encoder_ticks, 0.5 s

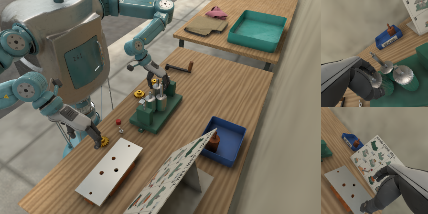R joints 39 79 -23 129 68 -72 35, 441 -336 231, 0 0 -100, 99 16 0, 76, tips 15 1 125, 22 92 126, 4 93 126. L joints 92 32 -105 125 43 -96 117, 441 126 119, 0 0 -100, -94 -35 0, 42, tips 15 -19 124, 21 -76 125, 4 -76 125. Torso joints 307. Base. Camera 861 -609 797, -35 63 -69, 87 49 1
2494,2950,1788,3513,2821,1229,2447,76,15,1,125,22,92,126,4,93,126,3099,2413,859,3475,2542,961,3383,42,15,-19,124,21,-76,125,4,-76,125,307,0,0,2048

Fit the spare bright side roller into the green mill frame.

2491,2952,1789,3514,2822,1232,2448,76,15,2,125,22,92,126,4,93,125,3090,2414,854,3469,2529,967,3382,27,19,-58,110,20,-49,117,4,-61,121,307,0,0,2048
